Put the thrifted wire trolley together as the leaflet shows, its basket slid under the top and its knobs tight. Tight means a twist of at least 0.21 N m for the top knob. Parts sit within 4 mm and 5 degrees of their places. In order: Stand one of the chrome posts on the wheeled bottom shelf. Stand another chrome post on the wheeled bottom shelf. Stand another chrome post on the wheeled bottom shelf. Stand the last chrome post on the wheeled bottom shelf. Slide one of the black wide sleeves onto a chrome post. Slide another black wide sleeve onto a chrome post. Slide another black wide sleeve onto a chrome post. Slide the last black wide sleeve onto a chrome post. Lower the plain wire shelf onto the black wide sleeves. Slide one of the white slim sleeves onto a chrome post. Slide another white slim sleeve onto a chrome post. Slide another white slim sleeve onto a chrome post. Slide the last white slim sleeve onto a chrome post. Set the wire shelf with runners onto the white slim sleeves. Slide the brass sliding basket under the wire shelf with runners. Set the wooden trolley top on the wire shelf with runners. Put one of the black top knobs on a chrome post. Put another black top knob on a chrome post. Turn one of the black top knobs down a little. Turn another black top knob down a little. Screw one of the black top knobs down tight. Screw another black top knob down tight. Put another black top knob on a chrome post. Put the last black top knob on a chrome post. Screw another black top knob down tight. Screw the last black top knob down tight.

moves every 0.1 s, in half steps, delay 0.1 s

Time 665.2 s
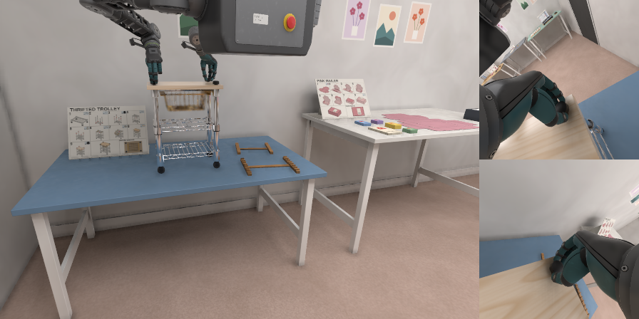C519 R457522625499600500561500579022t513527624i524564626m506563625r490543556e533452602 L405523561502600500474500597022t516474624i524437626m507436625r490457555e385452502

R497496502500620500500 L498500501502550503500
R497496502500608500500 L498498501501522502500
R498496501499588498500e447520471 L498496501
R498496501499552498500 L499494503
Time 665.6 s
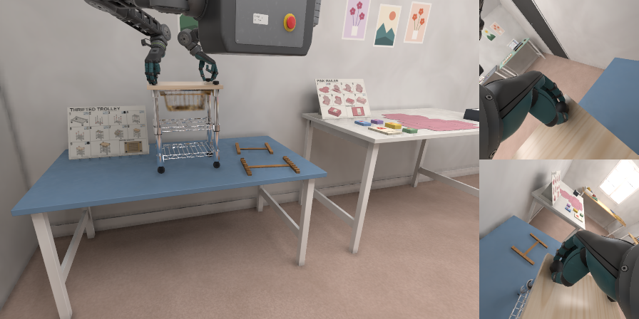C519 R457522625499600501599500515022t514528624i524565626m505564625r490543556e517457595 L405523561501600500506500600022t516474624i524437626m507436625r490457555e387450505

L498492501
hold
R499496503498502501500
hold
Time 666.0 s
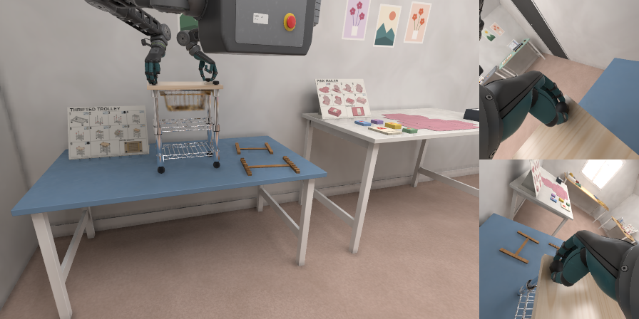C519 R457522625500600501600500499022t514528624i524565626m506564625r490543556e513457593 L405522561501600500506500600022t516474624i524437626m507436625r490457555e387449505

L499494503
hold
Rt503508499i499494499m500497499 L499496503t500490498i499506498m500503499
R499496503499498498500t499500500i500499500m500499500 L498498501500496500500t500501500i500501500m500501500
R499496503499486498500t500498500i500502500m500502500 L498500501500486500500t500502500i500498500m500498500
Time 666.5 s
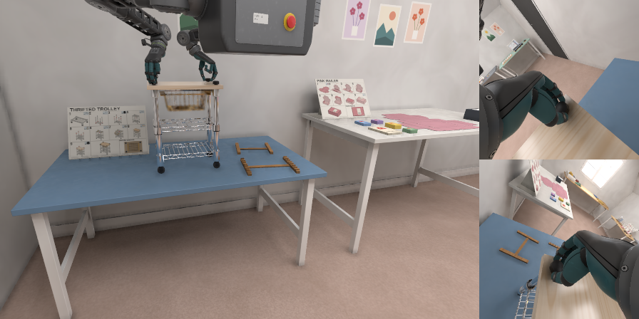C519 R457522625500600501600500499023t514527624i524565626m505564625r490543556e513457593 L405522561501600500506500600023t516474625i525437626m507436625r490457555e387449505

R498498501500472500500t500496500i500504500m500504500e512482507 L498500501500472500500t500504500i500496500m500496500e497504495
R498498501498444501500t501493500i500508500m500508500r500499502 L499500503500444500500t500507499i500489499m500492499r500501503
R498498501497412499500t501495500i500507499m501508499r500499505 L499500503500412500500t500505500i499491500m500493500r500502506e483516478
R500498500499388498500i500503499m501505500r500497506 L500500500499388498500t499501500i499495500r500502508e472512458
